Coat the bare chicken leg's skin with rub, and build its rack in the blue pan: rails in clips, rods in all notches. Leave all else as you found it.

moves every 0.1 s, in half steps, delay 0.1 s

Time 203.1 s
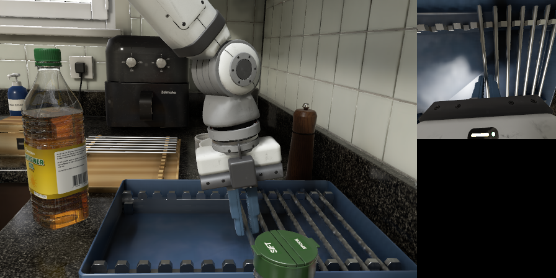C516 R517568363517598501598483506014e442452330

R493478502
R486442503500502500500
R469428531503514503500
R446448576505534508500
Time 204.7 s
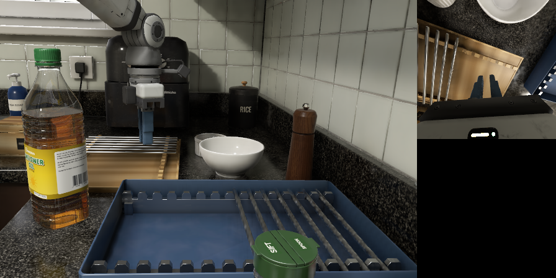C516 R467556437500600497541497409014e420461365

R420504598504550501500
R433502579504542500500
R457500552504528500500
R481500523502512501500
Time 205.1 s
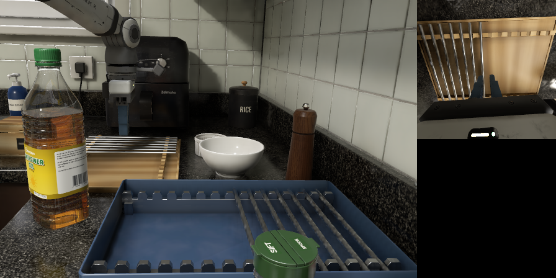C516 R451557457500600499508499400014e413471376

hold
hold
hold
hold
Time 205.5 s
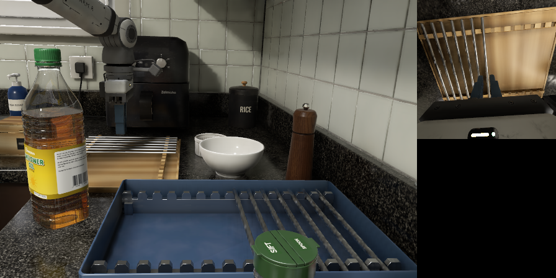C516 R450557458500600500505500400014e411473377

hold
hold
hold
hold
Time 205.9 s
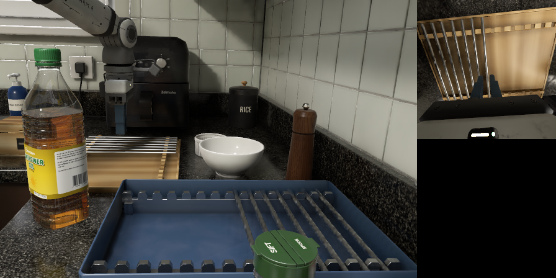C516 R450557458500600500505500400014e412472377

hold
hold
hold
hold
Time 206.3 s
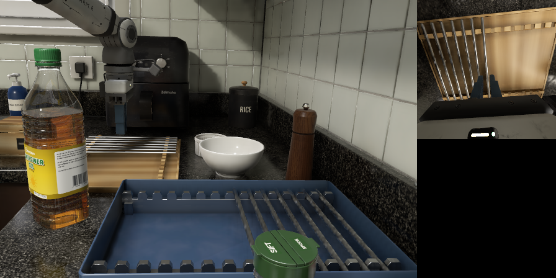C516 R450557458500600500505500400014e412472377

hold
hold
hold
hold
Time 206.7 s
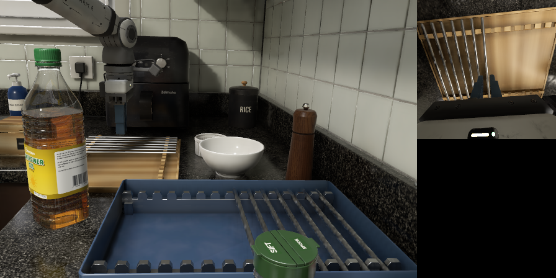C516 R450557458500600500505500400014e412472377

hold
hold
hold
hold
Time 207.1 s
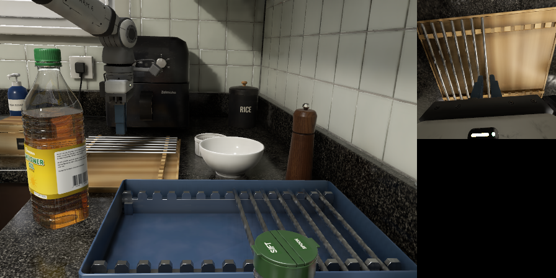C516 R450557458500600500505500400014e412472377

hold
hold
hold
hold
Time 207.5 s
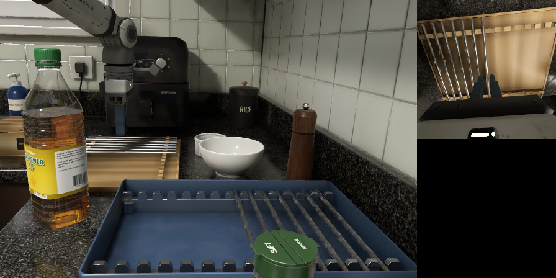C516 R450557458500600500505500400014e412472377

hold
hold
R500528500
R503554499
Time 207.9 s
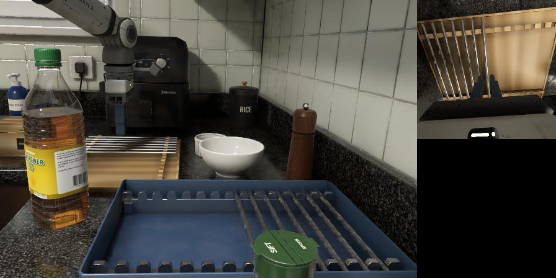C516 R450559458500600500505500400014e412473378

R503560499
R500546500
R498536499
R500526500
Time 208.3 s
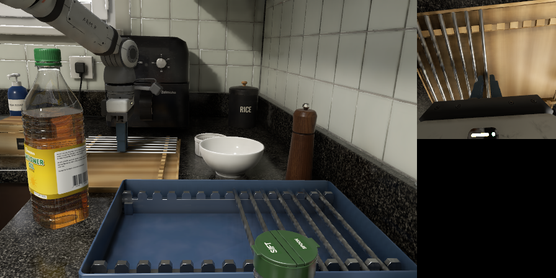C516 R450569458500600500505500400014e413477379

R500514500
hold
hold
R500500500500500500486
